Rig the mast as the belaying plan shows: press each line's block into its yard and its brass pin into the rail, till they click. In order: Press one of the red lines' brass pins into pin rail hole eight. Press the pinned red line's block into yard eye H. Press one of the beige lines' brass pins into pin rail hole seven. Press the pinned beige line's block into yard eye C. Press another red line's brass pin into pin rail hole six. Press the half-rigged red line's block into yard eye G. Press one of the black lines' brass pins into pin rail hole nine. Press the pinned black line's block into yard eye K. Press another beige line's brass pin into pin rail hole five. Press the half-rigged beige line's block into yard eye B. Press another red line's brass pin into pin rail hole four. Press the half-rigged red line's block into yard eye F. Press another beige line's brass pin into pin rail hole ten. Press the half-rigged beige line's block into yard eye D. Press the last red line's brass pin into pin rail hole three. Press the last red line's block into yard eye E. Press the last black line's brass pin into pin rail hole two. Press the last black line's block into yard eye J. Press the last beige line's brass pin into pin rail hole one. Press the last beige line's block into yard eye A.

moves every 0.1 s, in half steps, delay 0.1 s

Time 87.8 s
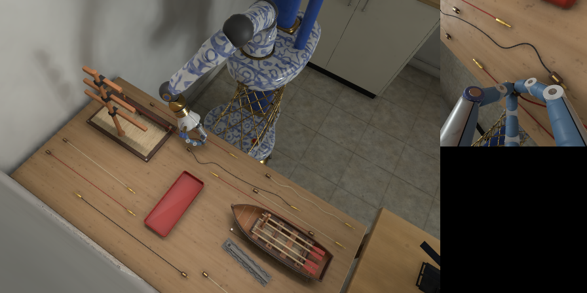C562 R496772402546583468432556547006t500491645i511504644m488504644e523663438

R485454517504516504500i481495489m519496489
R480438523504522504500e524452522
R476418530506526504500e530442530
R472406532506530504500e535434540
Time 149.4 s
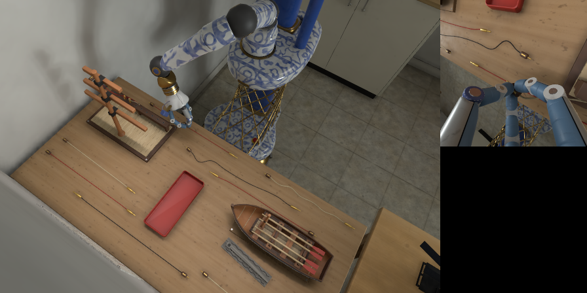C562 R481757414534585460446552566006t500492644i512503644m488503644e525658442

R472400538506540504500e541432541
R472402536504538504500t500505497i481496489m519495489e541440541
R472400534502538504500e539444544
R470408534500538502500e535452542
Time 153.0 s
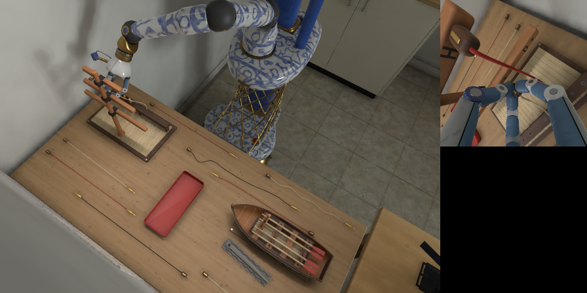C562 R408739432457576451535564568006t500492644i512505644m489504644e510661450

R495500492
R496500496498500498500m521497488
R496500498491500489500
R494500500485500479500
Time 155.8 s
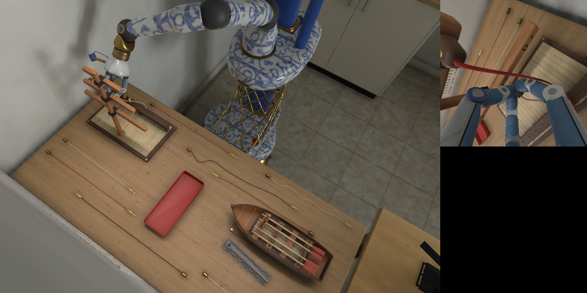C562 R408740433464577446542564564002t500497642i512503645m488503645e505661453

R507498510
hold
R500500502502500500500
hold
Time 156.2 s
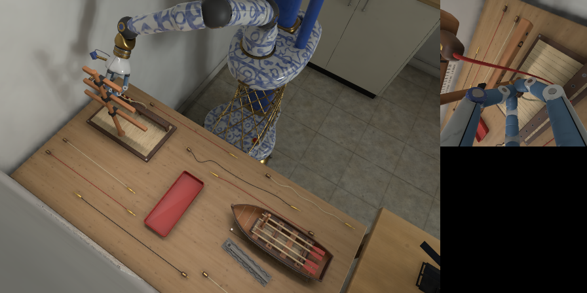C562 R409739434465578448543563565002t500497642i512503645m488503645e506660453

R500500500
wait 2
R498498494502500506500
R495496490507500512500
R495494486509500513500
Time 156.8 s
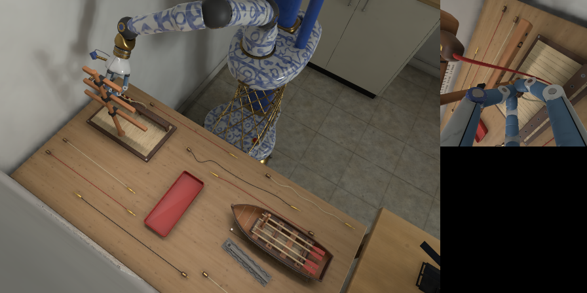C562 R409739434463578449541563566002t500497642i512503645m488503645e507660452

R495496486509500513500
R493498488505500510500
R493498490
hold
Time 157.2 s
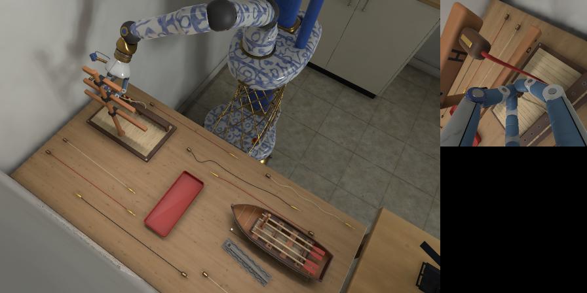C562 R408739431457577452536563569002t500497642i512503645m488503645e509660450

R496500496498500498500
R496500498491500489500
R494502500485500479500e465516520
R492502501482500473500
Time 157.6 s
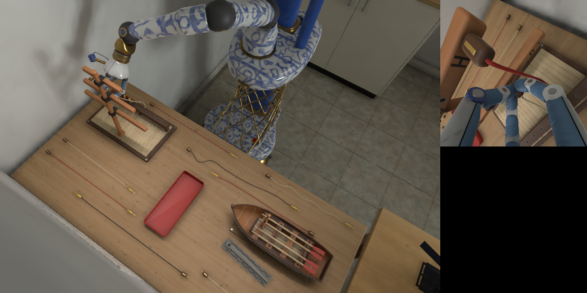C562 R407739431461577450539563566002t500497642i512503645m488503645e506662452

R494502498482500475500
R498502496494500496500
R504504494505500518500
R505502490516500527500
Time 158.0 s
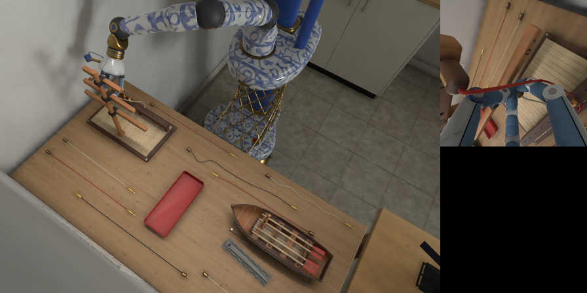C562 R406739431468576444545564562002t500497642i512503645m489503645e503663454

R503500490520500523500
R497498492508500503500i482493490
R494500496491500487500
R492504501476500478500
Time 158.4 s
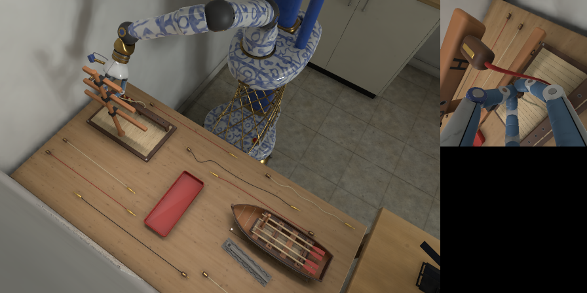C562 R406739430461577450540563566002t500498642i512503645m489503645e505662453

R492506499473500482500e460514529
R496504494488500501500e490508503
R499504490505500516500
R501502490509500515500
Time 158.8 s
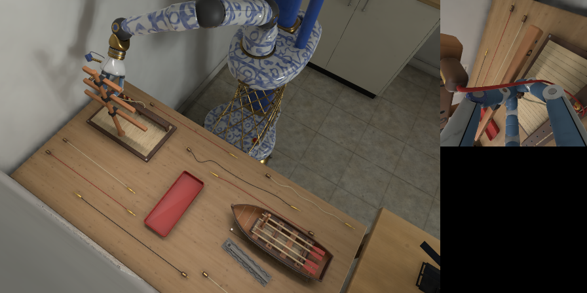C562 R406739430466573441544568559002t500498641i512503645m489503645e503663455

hold
hold
hold
R499502490513500509500t500506497i480492488m520492488
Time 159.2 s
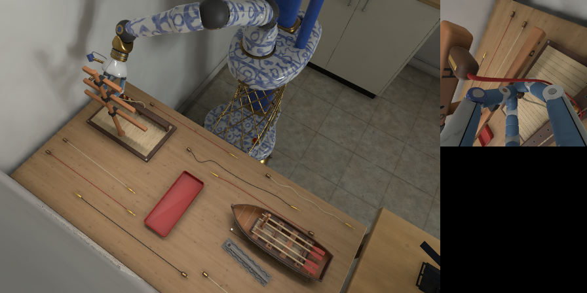C562 R406739430463573443541568561002t500498641i512503645m489503645e504662454

R501502488521500515500t500508495i478491486m522491486
R499502490508500503500
R494504496487500489500
R490506499475500480500m522490486
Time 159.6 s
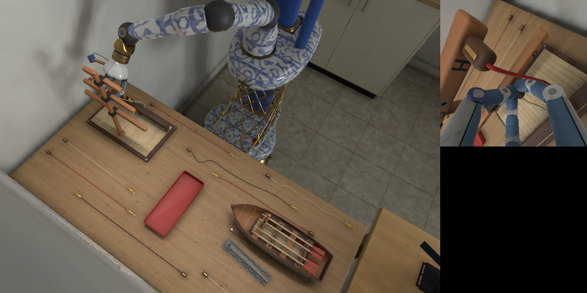C562 R406739429460575448539565565001t500499641i512503645m489503645e505662453

R492506497475500482500
R495504492492500497500
R497502488511498511500
R499502488513498513500
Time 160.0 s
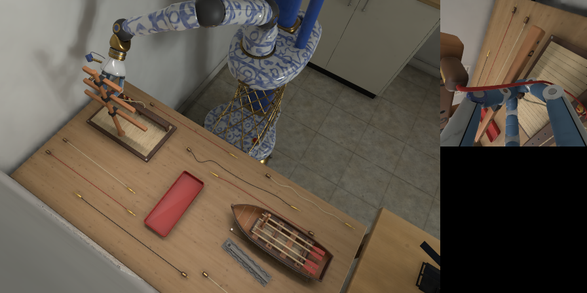C562 R406739430466572440544569558001t500499641i512503645m489503645e502662455

hold
hold
hold
R500504496
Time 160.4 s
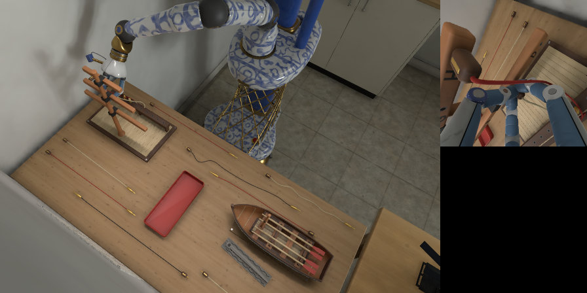C562 R406739429463573443540568561001t500499641i512503645m489503645e503662454

R504504502t500505497i479491488m521492488e506502494
R509504509i480492488m520492488
R513502517t500505497i481493489m519493489
R516500525
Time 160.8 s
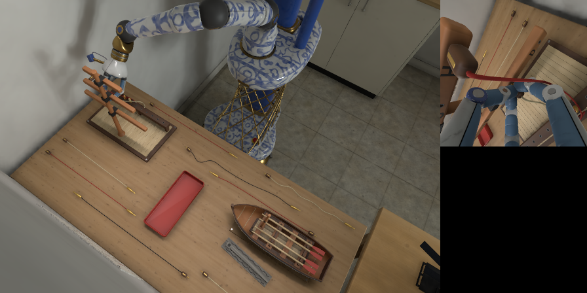C562 R407739430463573443540568561000t500499641i510501644m489501645e504661454

R518498527i483495490
R513500521t500504498
R509500511i483495490
R504500506m517495490
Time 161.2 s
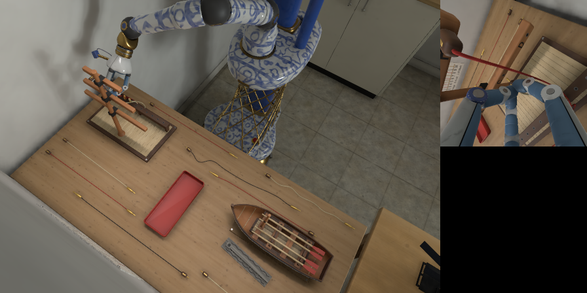C562 R410739435463573443540568561000t500499641i511501644m489501645e505659455

hold
Rt500495505i501506502m499505502
Ri502506502m498506502
Rt500496505
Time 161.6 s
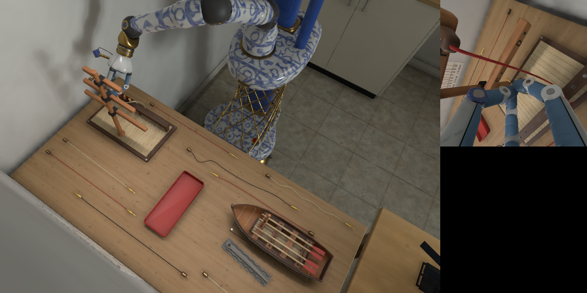C562 R410739436463573443540568561002t500498643i512503646m488504646e505658455

Rt500497501i497501499m503500499
Rt500506497i489494495m511494495
Rt500502500i498499500m502499500
Ri498499501m502499501
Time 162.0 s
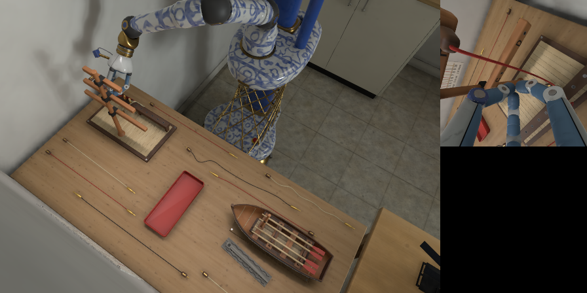C562 R410739436463573443540568561000t500495645i508505645m492505645e505658455

Rm502498501
Ri497498500m504497500
R502500504i496497500m505497500
R502500506i495497500
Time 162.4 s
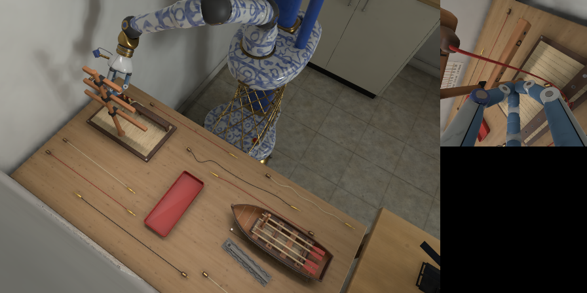C562 R410739436463573443540568561000t500494647i508505647m492505648e505658455

R502498504t500504498i496497498m505497497
Rt500506497i494497496m507496495
R500500500m507496496
hold
R502500506
R509500511
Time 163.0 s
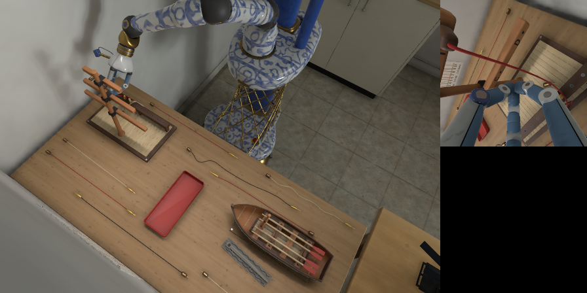C562 R411739437463573443540568561000t500494647i507504647m493504648e506658456

R516498523i495497497
R522498535t500505497
R531494548m506497496
R540494559m506497497e513474513
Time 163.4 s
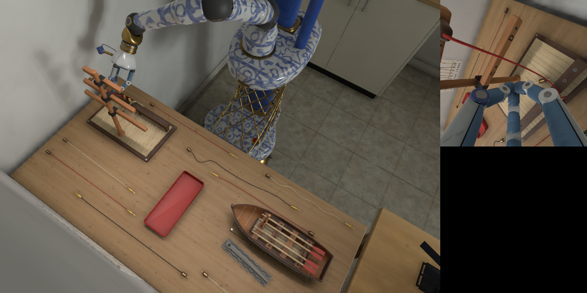C562 R414739442463573443540568561000t500494647i507504647m493504648e507654458

R540492561t500504498
R536490556m505497497
R529492544
R520494529
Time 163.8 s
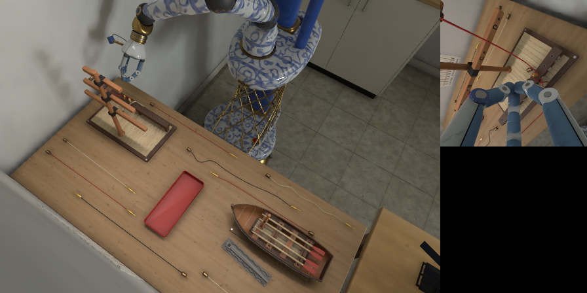C562 R422737454462573443540568561000t500494647i507505647m493505647e509649461

R509498515
R502498506i496497498
hold
hold
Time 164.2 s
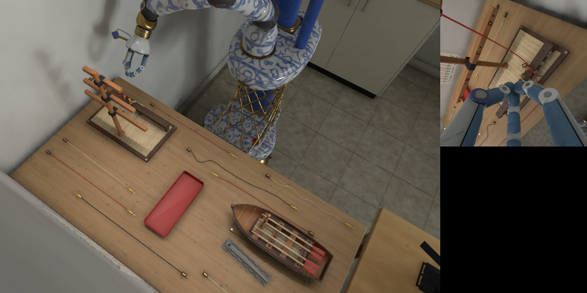C562 R424737457463573443540568561000t500494647i507505647m493505647e509648462

Ri496498497
Rt500497501i501501500m499501500
Rt500475506i520512506m480512506
Rt500450506i539523506m457525506
Rt500437500i554531501m447531501
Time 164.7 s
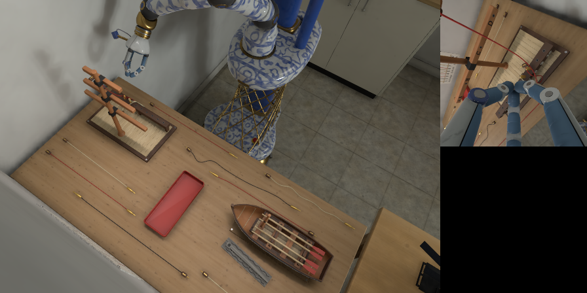C562 R424737457463573443540568561026t500479651i518511651m483511651e509648462

Rt500456496m458524496
Rt500473494i529516493m473515493
Rt500486495m486507494
Rt500491497
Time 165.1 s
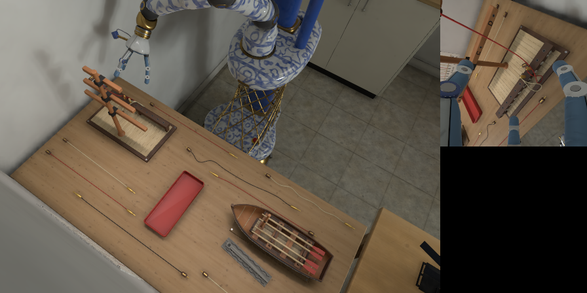C562 R424737457463573443540568561140t500422649i567539649m433539649e509648462

Rt500499498i501501498m498501498
R500500500502498502500t500513500i495497499m505497499
R500502500504494504500i490494499m510494500
R500502498509488507500t500512500i491494500m510494500
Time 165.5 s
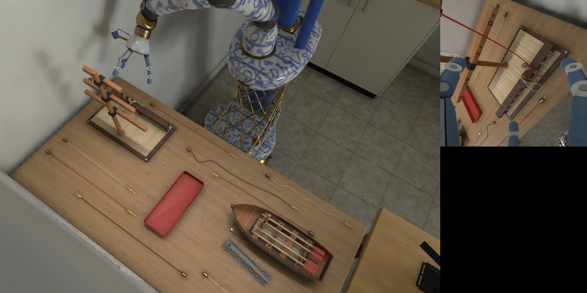C562 R424737457463574443539568562137t500425647i567539647m433539647e509648462

R500502496513480511500t500507500i491494500m510494500
R500502496517474517500t500505500i490494500m509495500e503510486
R498504494521470519500t500504500i490495500m510495500
R497506492523468518500t500505500i490495500m510495500
